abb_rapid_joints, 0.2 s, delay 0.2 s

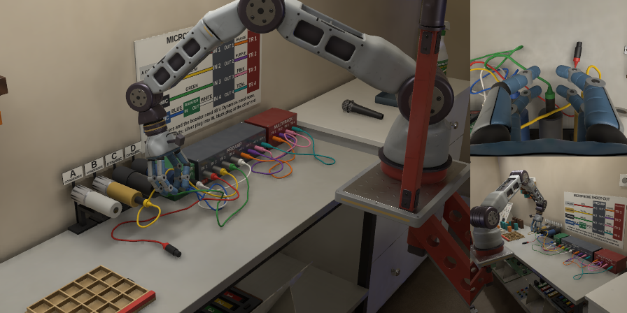R joints -29 58 76 11 65 -67, 701 327 134, -35 0 -93, 1 100 -1, 23, tips 19 -20 147, 18 19 147, -18 20 147, -18 -20 146. Torso joints 549. Base. Camera -308 1360 866, 56 -72 -41, -79 -62 0
MoveAbsJ [-28.8,58.1,75.5,10.6,65.2,-66.9], vmax, fine, tool0;
g_MoveTo 23.2;
Set_thumb [18.6,-19.8,146.6];
Set_index [18.4,19.4,146.6];
Set_middle [-18.4,20.3,146.8];
Set_ring [-18.4,-20.1,146.4];
Set_torso [549.2];
Set_base [0.0,0.0,0.0];

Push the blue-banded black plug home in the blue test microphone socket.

MoveAbsJ [-25.7,54.5,80.4,9.6,64.5,-69.5], vmax, fine, tool0;
g_MoveTo 23.7;
Set_thumb [18.6,-20.3,146.6];
Set_index [18.4,19.6,146.6];
Set_middle [-18.4,19.9,146.7];
Set_ring [-18.4,-19.7,146.3];
